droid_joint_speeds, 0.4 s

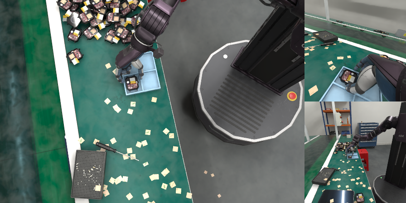R joints -30 48 31 122 42 -60 64, 387 -398 22, 33 36 -87, 70 -71 -2, 28, tips 12 11 104, 13 67 105, 5 36 62, -8 34 55, -18 32 50. Torso joints 552. Camera 570 -198 895, -18 -12 -98, -55 84 0

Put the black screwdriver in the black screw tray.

[0.17, 0.24, -0.02, 0.04, 0.14, -0.19, 0.08, 0.67, 0.001, 0.007, 0.000, 0.000, -0.006, 0.000, 0.000, 0.000, 0.000, 0.000, 0.000, 0.000, 0.000, 0.000, 0.000, 0.000]
